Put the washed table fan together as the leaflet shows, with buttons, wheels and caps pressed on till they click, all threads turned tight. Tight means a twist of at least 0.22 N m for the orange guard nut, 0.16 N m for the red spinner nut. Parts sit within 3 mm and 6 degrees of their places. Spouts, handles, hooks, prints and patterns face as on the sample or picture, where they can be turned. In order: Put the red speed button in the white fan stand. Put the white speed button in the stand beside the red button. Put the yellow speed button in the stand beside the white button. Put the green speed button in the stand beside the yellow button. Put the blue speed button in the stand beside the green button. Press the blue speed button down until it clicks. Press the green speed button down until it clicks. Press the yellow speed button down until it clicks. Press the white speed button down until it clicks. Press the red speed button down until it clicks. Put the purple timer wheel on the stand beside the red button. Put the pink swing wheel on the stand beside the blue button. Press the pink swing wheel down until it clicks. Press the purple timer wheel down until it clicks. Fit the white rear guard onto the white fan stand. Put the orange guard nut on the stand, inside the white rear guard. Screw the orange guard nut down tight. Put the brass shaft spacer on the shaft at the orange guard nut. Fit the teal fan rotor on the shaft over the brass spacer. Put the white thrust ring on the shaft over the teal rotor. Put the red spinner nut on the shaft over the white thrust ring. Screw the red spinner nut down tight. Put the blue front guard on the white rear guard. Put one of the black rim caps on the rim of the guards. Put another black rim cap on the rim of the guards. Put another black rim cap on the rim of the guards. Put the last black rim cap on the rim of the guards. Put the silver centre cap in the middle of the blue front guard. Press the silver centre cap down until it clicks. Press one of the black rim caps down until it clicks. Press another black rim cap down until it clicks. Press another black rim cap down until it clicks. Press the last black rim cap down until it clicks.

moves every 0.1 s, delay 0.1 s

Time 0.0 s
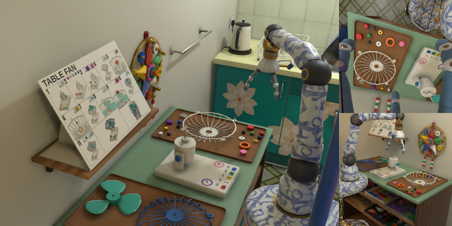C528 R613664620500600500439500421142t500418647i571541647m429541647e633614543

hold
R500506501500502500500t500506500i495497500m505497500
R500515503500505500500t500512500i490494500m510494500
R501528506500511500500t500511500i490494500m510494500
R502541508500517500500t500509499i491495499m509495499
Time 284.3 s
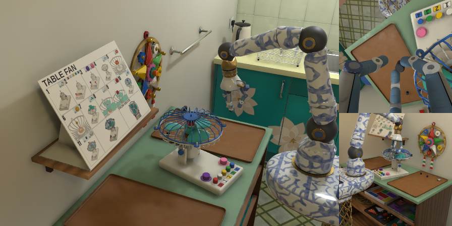C528 R577678603521598502403521490024t500477646i516509647m484509648e631591564

R492519493
R500512499499499501500
hold
hold
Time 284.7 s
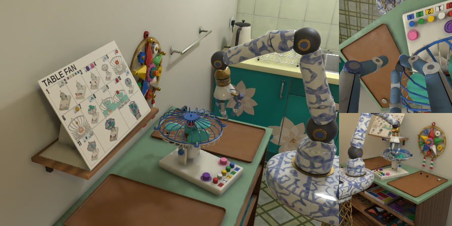C528 R571684598521598503403521486024t500477646i516509647m484509648e626592564

hold
R498505500503500499500
R496510499506500498500
R496510499
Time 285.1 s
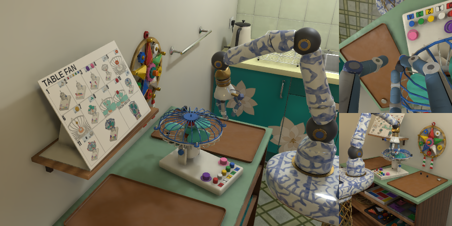C528 R571685598521598504403521486024t500477646i516509647m484509648e626592564

R499508499502500500500
R501508500
R500507500
R500504500
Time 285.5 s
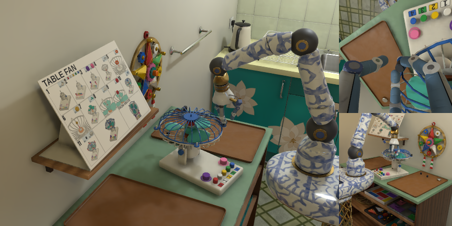C528 R571689597522597509404523487024t500477646i516509647m484509648e624593564

hold
hold
hold
hold
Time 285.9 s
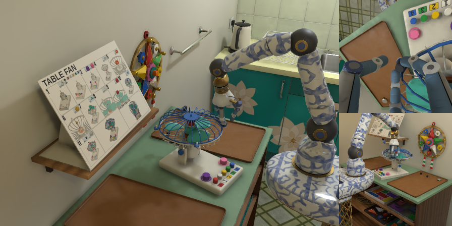C528 R571690597522597509404523487024t500477646i516509647m484509648e624593564

Ri499500500m501500500
Ri501500500m499500500
R500499500t500498500i501501500m499501500
R499491500t500497500i502501500m498501500
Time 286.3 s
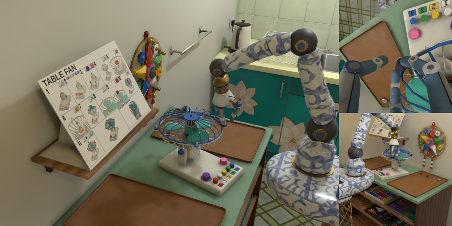C528 R571690597522597509404523487024t500477646i516509647m484509648e624593564

R497482501i502502500m498502500
R495475510500499502500t500499500i504502500m497502500
R493475523500498504500t500502500m496502499
R491485539499497507500
